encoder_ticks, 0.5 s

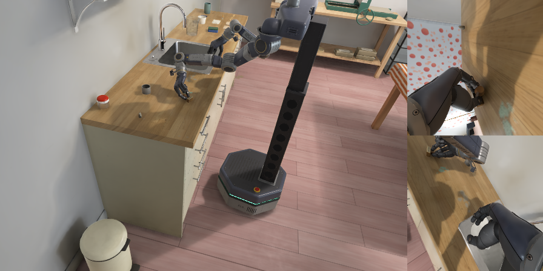R joints 46 36 -66 113 36 -85 -4, 459 -110 1036, 6 -7 -100, 76 65 1, 32, tips 15 23 125, 24 70 125, 6 70 125, -10 40 66, -22 39 59. L joints -22 53 52 39 -89 -105 55, 473 293 932, -68 12 -72, -17 -99 0, 11, tips 14 -31 124, 24 -54 125, 6 -61 124, -10 -41 61, -21 -40 55. Torso joints 697. Camera -134 1570 1805, 27 -72 -64, -91 -40 7
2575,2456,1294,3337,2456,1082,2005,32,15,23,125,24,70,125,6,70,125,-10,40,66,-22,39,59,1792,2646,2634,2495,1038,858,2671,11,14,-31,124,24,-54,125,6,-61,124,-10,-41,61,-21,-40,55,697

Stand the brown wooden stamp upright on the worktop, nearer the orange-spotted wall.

2572,2457,1294,3336,2455,1082,2007,32,15,24,125,24,70,125,6,69,125,-9,40,66,-21,39,59,1717,2613,2664,2750,1063,898,2522,0,15,-35,123,23,-50,124,6,-61,124,-10,-41,61,-21,-40,55,697
